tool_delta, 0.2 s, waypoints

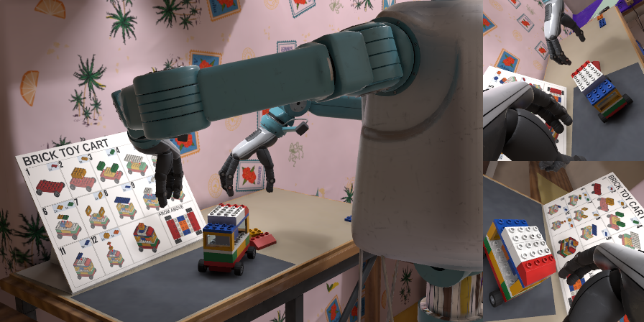R 8 429 1533, 0 100 1, -99 0 -17, 75, tips 15 2 124, 24 92 125, 7 92 125. L -151 377 1306, 0 100 0, -21 0 -98, 42, tips 15 -18 124, 24 -76 126, 6 -75 126. Base. Camera 585, -1 23 97, 100 2 0

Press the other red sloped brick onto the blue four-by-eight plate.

R482479527499501470499t500500500i500500500m500500500 L500500500500500500501t500500500i500500500m500500500 B500500500
